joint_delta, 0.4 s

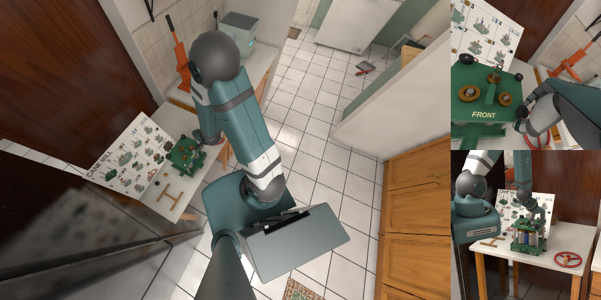R joints -19 34 143 -34 10, 427 149 187, -1 10 -99, 98 20 1, 19, tips 15 23 124, 15 71 125, 7 43 73. Torso joints 858. Base. Camera -2 151 929, 41 -15 -90, -35 -94 0

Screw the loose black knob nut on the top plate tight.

R491494492522406499t500500500i500499500m500500500 B500500500
